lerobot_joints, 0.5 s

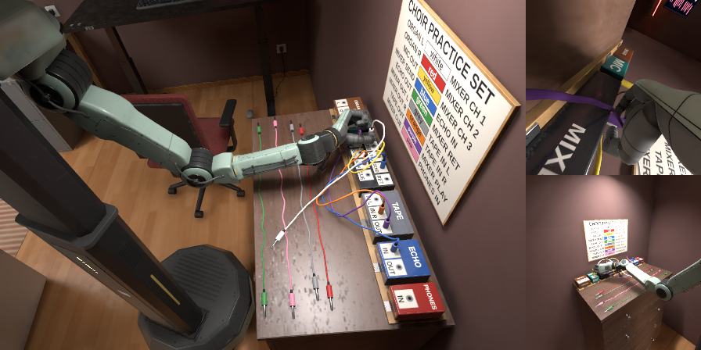R joints 69 30 73 62 -46 -142, 492 -686 79, 40 -89 -23, 92 40 2, 8, tips 22 37 129, 24 75 130, 8 53 86, -13 47 78. Torso joints 682. Base. Camera -319 -712 797, 57 32 -76, 36 -92 -12
{"j1.pos": 68.6, "j2.pos": 29.7, "j3.pos": 72.9, "j4.pos": 62.2, "j5.pos": -45.9, "j6.pos": -142.3, "grip.pos": 7, "thumb_x.pos": 22.1, "thumb_y.pos": 36.6, "thumb_z.pos": 129.0, "index_x.pos": 23.8, "index_y.pos": 75.4, "index_z.pos": 130.1, "middle_x.pos": 8.0, "middle_y.pos": 52.9, "middle_z.pos": 85.6, "ring_x.pos": -13.3, "ring_y.pos": 47.4, "ring_z.pos": 77.6, "t1.pos": 681.5, "forward.pos": 0.0, "left.pos": 0.0, "turn_left.pos": 0.0}

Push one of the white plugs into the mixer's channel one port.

{"j1.pos": 68.6, "j2.pos": 27.3, "j3.pos": 80.1, "j4.pos": 58.5, "j5.pos": -48.2, "j6.pos": -137.0, "grip.pos": 11, "thumb_x.pos": 22.9, "thumb_y.pos": 34.9, "thumb_z.pos": 128.5, "index_x.pos": 22.9, "index_y.pos": 79.0, "index_z.pos": 130.8, "middle_x.pos": 8.0, "middle_y.pos": 53.0, "middle_z.pos": 88.7, "ring_x.pos": -13.3, "ring_y.pos": 47.8, "ring_z.pos": 79.1, "t1.pos": 681.9, "forward.pos": 0.0, "left.pos": 0.0, "turn_left.pos": 0.0}
